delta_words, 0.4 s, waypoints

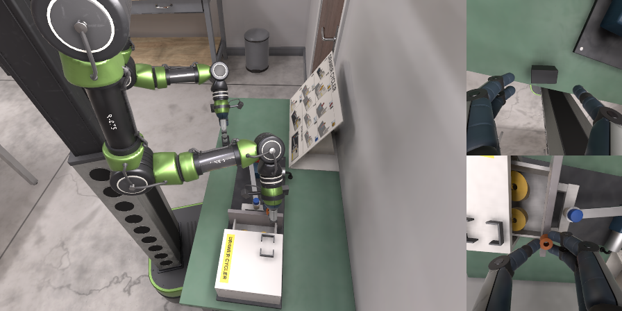R 52 780 426, -1 100 4, -9 -4 99, 9, tips 0 -13 145, 12 14 147, -12 11 146. L -101 821 827, -1 99 -11, 8 -11 -99, 92, tips 0 55 145, 12 -54 147, -12 -54 147. Base. Camera 901, -6 76 64, 100 8 0

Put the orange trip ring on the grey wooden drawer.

R down 10 tipaway 0 close 9t500511496i500487495m500491497 L right 0 open 1t500500500i500500500m500500500 B500500500
